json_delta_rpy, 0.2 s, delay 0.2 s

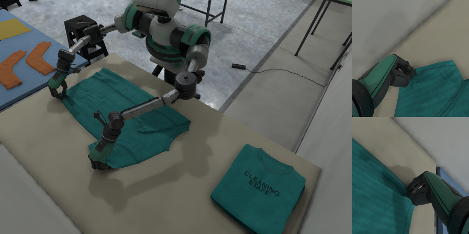R 635 -255 15, 0 -1 -100, 100 0 0, 0, tips 16 45 121, 20 59 125, 4 55 124, -12 53 122, -28 55 109. L 765 221 14, 1 -1 -100, -100 0 -1, 0, tips 14 -52 119, 23 -53 124, 4 -55 124, -12 -52 122, -28 -54 109. Base. Camera 960 727 852, -54 -38 -75, -61 79 5

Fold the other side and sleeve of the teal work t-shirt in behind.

{"right": {"position": {"x": -0.4, "y": -0.1, "z": 2.6}}, "left": {"position": {"x": -0.5, "y": -0.1, "z": 4.3}}}
